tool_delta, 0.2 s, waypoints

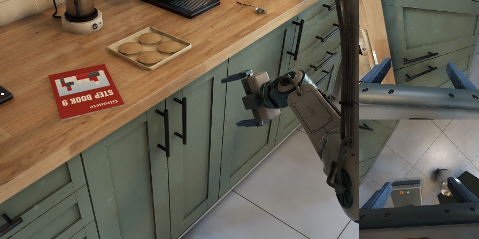R 696 439 1257, 0 100 0, 100 0 5, 110. L 135 645 868, -57 58 59, 34 81 -48, 110. Camera 983, -1 63 78, 100 1 0

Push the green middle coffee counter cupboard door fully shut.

done
